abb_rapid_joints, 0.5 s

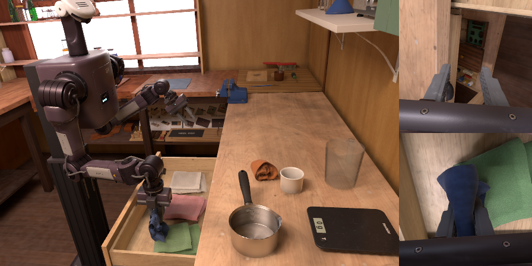R joints -7 -7 21 114 -17 -107 -95, 374 -311 815, -5 0 -100, 100 -1 -5, 19. L joints -20 -5 3 143 -4 -87 -92, 420 230 970, 58 0 -82, -82 1 -58, 40. Torso joints 753. Base. Camera 678 -1106 1514, -14 90 -42, 99 12 -7
T_ROB_R: MoveAbsJ [-7.2,-7.4,21.5,113.6,-17.2,-107.4,-94.9], vmax, fine, tool0;
T_ROB_R: g_MoveTo 18.9;
T_ROB_L: MoveAbsJ [-20.4,-4.6,3.1,142.9,-3.8,-87.1,-92.1], vmax, fine, tool0;
T_ROB_L: g_MoveTo 40.1;
Set_torso [753.3];
Set_base [0.0,0.0,0.0];

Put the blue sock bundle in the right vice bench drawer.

T_ROB_R: MoveAbsJ [-10.4,-6.8,21.3,112.0,-17.7,-107.9,-94.1], vmax, fine, tool0;
T_ROB_R: g_MoveTo 9.8;
T_ROB_L: MoveAbsJ [-20.4,-4.6,3.1,142.8,-3.8,-87.1,-92.0], vmax, fine, tool0;
